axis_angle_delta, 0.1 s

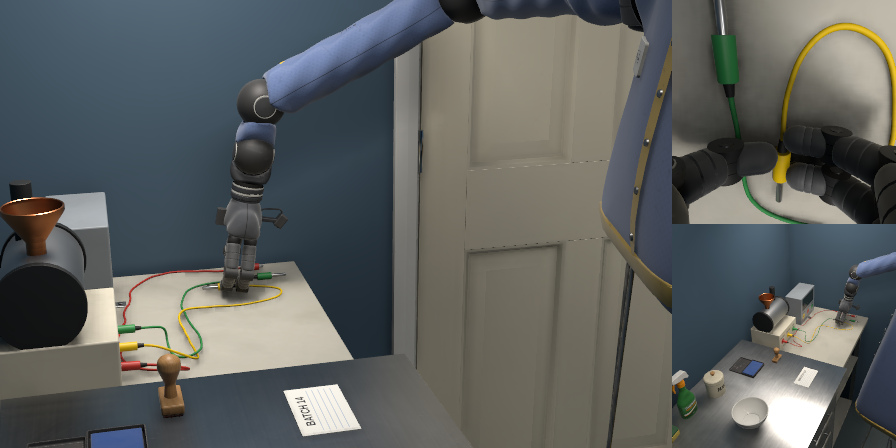R 728 -675 6, 19 4 -98, -22 98 0, 5, tips 0 -16 158, 15 9 160, -15 13 160. Base. Camera 486 1128 710, 2 -95 -31, -100 -2 -1

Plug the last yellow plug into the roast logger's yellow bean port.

position: 0.1 0.2 1.3; rotation: -0.74 -0.67 0.04 0.2; gripper: 0.0; thumb: 0.0 0.5 -0.2; index: 0.0 -0.4 -0.2; middle: 0.0 -0.4 -0.2
base: 0.0 0.0 0.0
